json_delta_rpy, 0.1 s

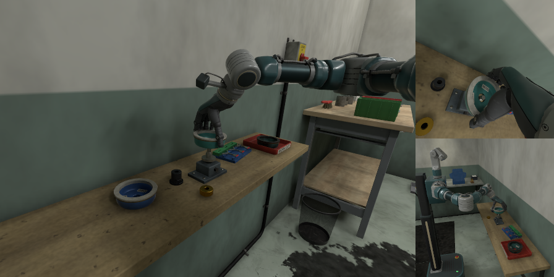R 567 -197 972, -1 -2 -100, 98 -20 -1, 93, tips 15 -9 124, 21 98 124, 4 98 125, -12 95 122, -28 92 108. Base. Camera 166 260 1165, 63 -71 -31, -74 -67 5

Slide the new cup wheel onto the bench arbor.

{"arm": {"position": {"x": 0.3, "y": 0.0, "z": -7.6}, "grip": 0.80}}
